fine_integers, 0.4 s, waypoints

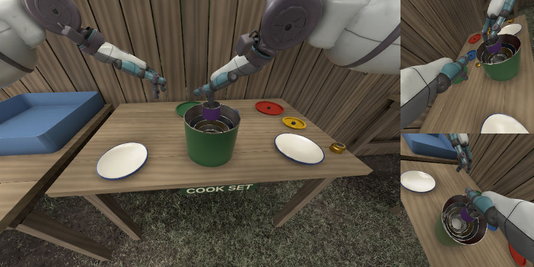R 632 -104 224, -5 -4 -100, 86 51 -6, 0, tips 73 128 91, 30 108 155, 5 142 153. L 722 175 239, 0 1 -100, -64 76 0, 0, tips 73 -128 91, 30 -112 155, 6 -160 147. Base. Head -4 39. Camera 263 -5 439, 77 -5 -63, -7 -100 0
63236,-10446,22409,-15437,-27052,938,0,7320,12818,9087,2967,10787,15549,535,14185,15310,72242,17544,23941,-10767,29459,71,0,7325,-12804,9108,2984,-11246,15487,567,-15993,14713,0,0,0,-661,6840

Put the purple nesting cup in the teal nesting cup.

63236,-10446,14409,-15379,-27002,964,0,7319,12876,9108,3000,10495,15558,483,14438,15209,72297,17485,23925,-10787,29444,136,0,7291,-12825,9099,2980,-11267,15485,561,-15996,14707,-33,-27,2,-735,6840
